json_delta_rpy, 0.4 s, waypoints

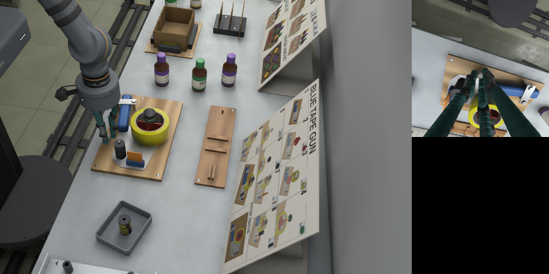R 484 -138 42, 1 0 -100, -87 48 -1, 17. Camera 816 -859 899, -6 67 -74, 99 15 6

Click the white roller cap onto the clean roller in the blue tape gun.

{"arm": {"position": {"x": 9.5, "y": -6.1, "z": 66.9}, "grip": 0.00}}
